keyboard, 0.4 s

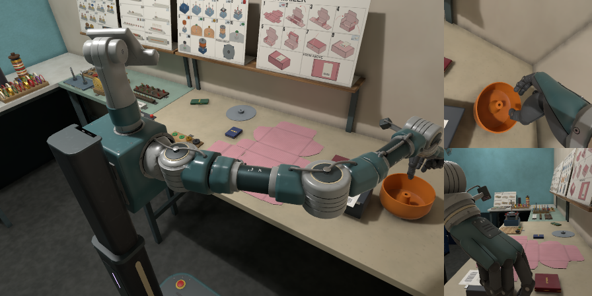R 527 679 722, 0 100 0, 81 0 58, 40, tips 15 19 124, 24 74 125, 7 74 125, -10 40 66, -22 39 59. Base. Camera 834, -6 60 80, 100 9 0

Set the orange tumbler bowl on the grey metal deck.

> f35 w3 x1
